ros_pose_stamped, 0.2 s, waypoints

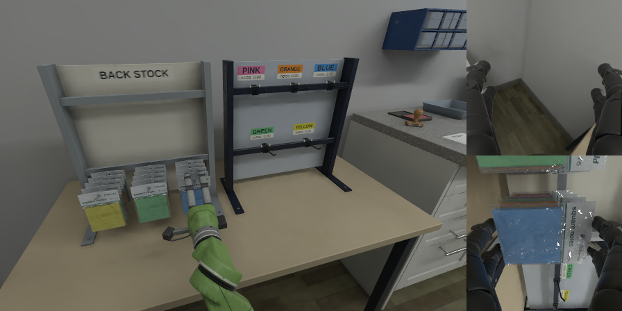R 631 53 124, 98 20 0, 0 0 100, 112, tips 18 -64 148, 18 64 147, -18 64 147, -18 -63 147. L 325 587 371, 52 83 -20, 85 -48 21, 126, tips 18 74 147, 18 -74 147, -18 -74 147, -18 74 147. Base. Head -5 27. Camera 123 -6 506, 89 -8 -46, -9 -100 0
right_pose: {position: {x: 0.6309, y: 0.0527, z: 0.1237}, orientation: {x: 0.446, y: 0.550, z: 0.548, w: 0.446}}
right_gripper: {position: 0.1124}
right_thumb: {thumb_x: 0.0184, thumb_y: -0.0639, thumb_z: 0.1477}
right_index: {index_x: 0.0184, index_y: 0.0644, index_z: 0.1468}
right_middle: {middle_x: -0.0184, middle_y: 0.0643, middle_z: 0.1469}
right_ring: {ring_x: -0.0184, ring_y: -0.0630, ring_z: 0.1470}
left_pose: {position: {x: 0.3245, y: 0.5871, z: 0.3708}, orientation: {x: -0.634, y: -0.446, z: -0.581, w: 0.246}}
left_gripper: {position: 0.1261}
left_thumb: {thumb_x: 0.0184, thumb_y: 0.0740, thumb_z: 0.1466}
left_index: {index_x: 0.0184, index_y: -0.0741, index_z: 0.1465}
left_middle: {middle_x: -0.0184, middle_y: -0.0741, middle_z: 0.1465}
left_ring: {ring_x: -0.0184, ring_y: 0.0741, ring_z: 0.1465}
base: {forward: 0.0000, left: 0.0000, turn_left: 0.000}
head: {pan: -0.087, tilt: 0.472}

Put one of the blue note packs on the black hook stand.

right_pose: {position: {x: 0.6307, y: 0.0527, z: 0.1230}, orientation: {x: 0.446, y: 0.550, z: 0.548, w: 0.446}}
right_gripper: {position: 0.0979}
right_thumb: {thumb_x: 0.0184, thumb_y: -0.0523, thumb_z: 0.1497}
right_index: {index_x: 0.0184, index_y: 0.0421, index_z: 0.1497}
right_middle: {middle_x: -0.0184, middle_y: 0.0431, middle_z: 0.1498}
right_ring: {ring_x: -0.0184, ring_y: -0.0407, ring_z: 0.1488}
left_pose: {position: {x: 0.3247, y: 0.5874, z: 0.3706}, orientation: {x: -0.634, y: -0.446, z: -0.581, w: 0.246}}
head: {pan: -0.088, tilt: 0.474}
